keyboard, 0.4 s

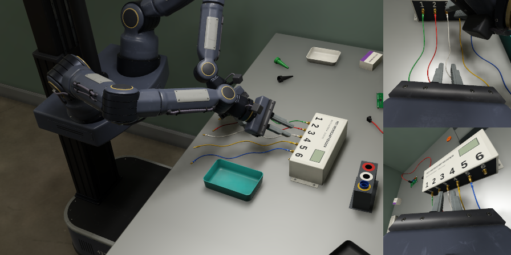R 179 1111 1311, 84 54 -7, -41 53 -74, 18. L 74 1159 1401, 57 69 -44, -61 0 -79, 18. Camera 1179, -6 63 77, 100 10 0

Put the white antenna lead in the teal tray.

L> f6
